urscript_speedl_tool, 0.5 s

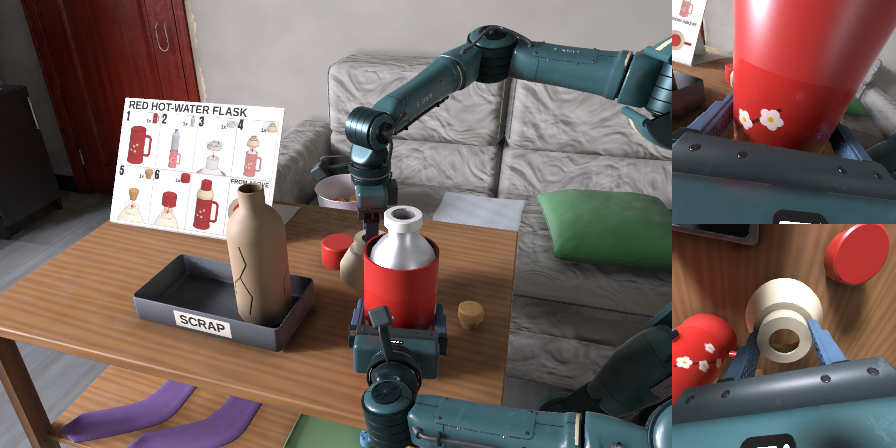R 43 482 806, 0 100 0, -2 0 100, 60. L 78 505 637, 16 6 99, 99 1 -16, 105. Base. Camera 596, -2 48 88, 100 4 0

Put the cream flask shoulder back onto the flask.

speedl(in_tool([-0.003, 0.000, -0.224, 0.00, 0.00, 0.00]), a=5) # right
rq_move(139) # right
speedl(in_tool([0.000, 0.000, 0.000, 0.00, 0.00, 0.00]), a=5) # left
rq_move(34) # left
set_base([0.000, 0.000, 0.000])
